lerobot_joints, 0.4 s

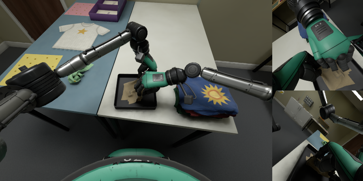R joints 56 56 -75 114 109 -36 -61, 387 -24 860, 7 37 -93, 0 93 37, 0, tips 15 40 123, 21 55 125, 4 55 125, -13 51 122, -28 52 110. L joints 67 13 -67 77 70 -86 -31, 474 -28 858, -7 36 -93, -1 93 36, 0, tips 16 -39 123, 21 -54 125, 4 -54 125, -13 -49 122, -28 -51 110. Torso joints 259. Base. Head 0 51. Camera 121 0 1298, 54 0 -84, 0 -100 0
{"right_j1.pos": 56.4, "right_j2.pos": 56.0, "right_j3.pos": -75.0, "right_j4.pos": 113.5, "right_j5.pos": 109.2, "right_j6.pos": -36.2, "right_j7.pos": -61.3, "right_grip.pos": 0, "right_thumb_x.pos": 14.9, "right_thumb_y.pos": 40.2, "right_thumb_z.pos": 123.0, "right_index_x.pos": 20.8, "right_index_y.pos": 54.7, "right_index_z.pos": 125.0, "right_middle_x.pos": 4.3, "right_middle_y.pos": 55.4, "right_middle_z.pos": 125.3, "right_ring_x.pos": -13.0, "right_ring_y.pos": 50.7, "right_ring_z.pos": 121.9, "right_little_x.pos": -27.6, "right_little_y.pos": 51.9, "right_little_z.pos": 109.6, "left_j1.pos": 67.0, "left_j2.pos": 12.6, "left_j3.pos": -66.6, "left_j4.pos": 77.3, "left_j5.pos": 69.9, "left_j6.pos": -86.3, "left_j7.pos": -30.7, "left_grip.pos": 0, "left_thumb_x.pos": 15.6, "left_thumb_y.pos": -39.3, "left_thumb_z.pos": 123.4, "left_index_x.pos": 21.0, "left_index_y.pos": -53.9, "left_index_z.pos": 125.3, "left_middle_x.pos": 3.9, "left_middle_y.pos": -53.8, "left_middle_z.pos": 124.7, "left_ring_x.pos": -12.6, "left_ring_y.pos": -48.9, "left_ring_z.pos": 122.0, "left_little_x.pos": -27.5, "left_little_y.pos": -51.4, "left_little_z.pos": 109.6, "t1.pos": 258.9, "forward.pos": 0.0, "left.pos": 0.0, "turn_left.pos": 0.0, "pan.pos": 0.1, "tilt.pos": 51.1}

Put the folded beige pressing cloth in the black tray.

{"right_j1.pos": 53.6, "right_j2.pos": 56.4, "right_j3.pos": -74.2, "right_j4.pos": 111.8, "right_j5.pos": 111.7, "right_j6.pos": -36.0, "right_j7.pos": -66.4, "right_grip.pos": 0, "right_thumb_x.pos": 16.1, "right_thumb_y.pos": 46.8, "right_thumb_z.pos": 120.7, "right_index_x.pos": 21.0, "right_index_y.pos": 50.1, "right_index_z.pos": 123.5, "right_middle_x.pos": 4.5, "right_middle_y.pos": 53.0, "right_middle_z.pos": 123.9, "right_ring_x.pos": -12.9, "right_ring_y.pos": 49.9, "right_ring_z.pos": 121.6, "right_little_x.pos": -27.5, "right_little_y.pos": 52.3, "right_little_z.pos": 109.6, "left_j1.pos": 66.5, "left_j2.pos": 10.8, "left_j3.pos": -67.9, "left_j4.pos": 74.6, "left_j5.pos": 68.8, "left_j6.pos": -84.6, "left_j7.pos": -31.2, "left_grip.pos": 0, "left_thumb_x.pos": 15.7, "left_thumb_y.pos": -48.0, "left_thumb_z.pos": 120.4, "left_index_x.pos": 20.5, "left_index_y.pos": -48.6, "left_index_z.pos": 123.3, "left_middle_x.pos": 4.2, "left_middle_y.pos": -52.2, "left_middle_z.pos": 124.3, "left_ring_x.pos": -12.6, "left_ring_y.pos": -48.8, "left_ring_z.pos": 121.9, "left_little_x.pos": -27.4, "left_little_y.pos": -51.4, "left_little_z.pos": 109.6, "t1.pos": 258.6, "forward.pos": 0.0, "left.pos": 0.0, "turn_left.pos": 0.0, "pan.pos": 0.2, "tilt.pos": 51.0}
